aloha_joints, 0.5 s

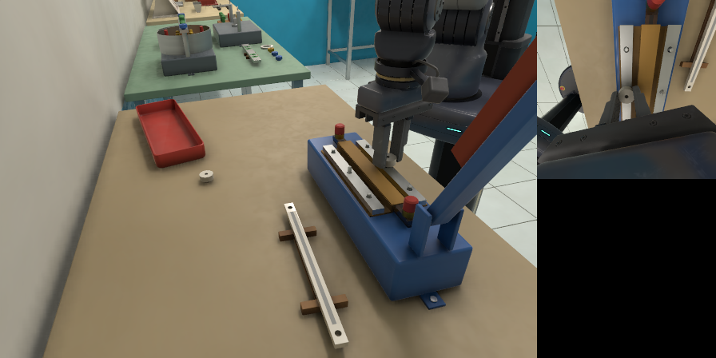R joints -15 38 86 0 56 -63, 507 122 101, 0 0 -100, 98 -21 0, 25. Torso joints 496. Base. Camera 983 391 399, -54 -65 -54, -74 67 -5
[-0.265, 0.663, 1.496, -0.001, 0.984, -1.094, 0.23, 0.496, 0.000, 0.000, 0.000]

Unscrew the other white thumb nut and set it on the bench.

[-0.263, 0.664, 1.494, 0.000, 0.985, -2.238, 0.00, 0.496, 0.000, 0.000, 0.000]
